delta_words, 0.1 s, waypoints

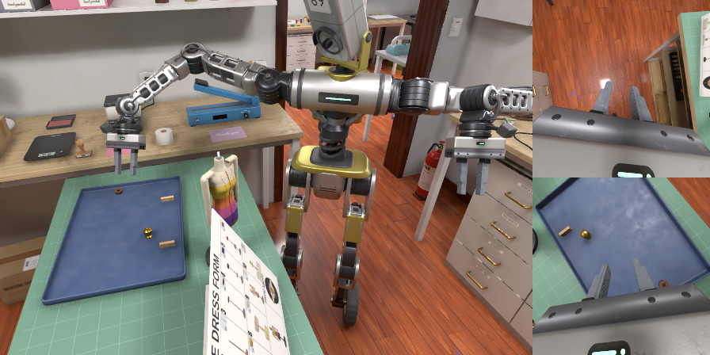R -460 597 921, -6 87 -49, -99 1 14, 40. L 477 467 637, -3 87 -49, -100 0 7, 31. Base. Camera 751, 0 56 83, 100 0 0

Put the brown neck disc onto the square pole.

R left 60 down 50 away 70 tipaway 0 L right 0 ccw 1 B500500500
